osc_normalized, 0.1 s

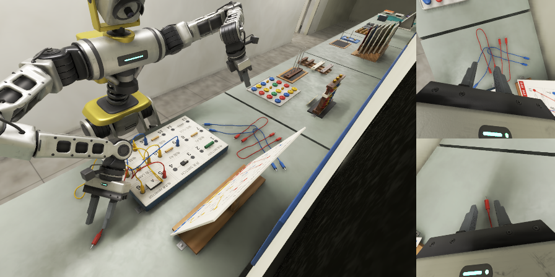R 400 -350 857, 37 -65 -66, -87 -49 0, 38. L 378 329 1060, 24 41 -88, 86 -50 0, 37. Base. Camera 779 -411 1470, -44 60 -67, 74 66 11

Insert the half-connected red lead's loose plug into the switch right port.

[0.005, -0.009, -0.025, 0.000, 0.000, 0.000, 0.31, 0.000, 0.000, 0.000, 0.000, 0.000, 0.000, 0.33, 0.000, 0.000, 0.000]
